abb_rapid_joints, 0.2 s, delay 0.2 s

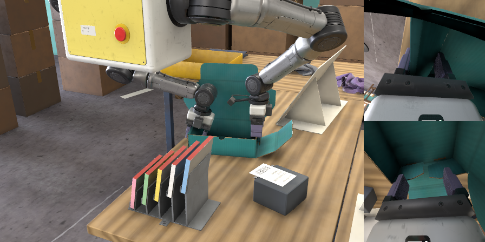R joints 74 34 -124 95 68 -50 -35, 446 -198 923, 1 0 -100, 95 32 1, 79. L joints 40 11 -87 81 43 -91 93, 374 21 873, -8 23 -97, 31 -92 -24, 50. Torso joints 563. Base. Camera -806 -699 1535, 77 51 -40, 54 -84 -3
T_ROB_R: MoveAbsJ [74.0,33.7,-124.3,95.1,67.6,-49.6,-34.8], vmax, fine, tool0;
T_ROB_R: g_MoveTo 79.2;
T_ROB_L: MoveAbsJ [40.2,11.2,-86.8,81.1,43.0,-91.0,92.8], vmax, fine, tool0;
T_ROB_L: g_MoveTo 49.9;
Set_torso [562.8];
Set_base [0.0,0.0,0.0];

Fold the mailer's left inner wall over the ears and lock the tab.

T_ROB_R: MoveAbsJ [73.3,33.3,-124.4,94.2,67.7,-49.2,-35.0], vmax, fine, tool0;
T_ROB_R: g_MoveTo 79.5;
T_ROB_L: MoveAbsJ [40.0,12.7,-86.7,83.1,42.8,-91.4,93.1], vmax, fine, tool0;
T_ROB_L: g_MoveTo 42.9;
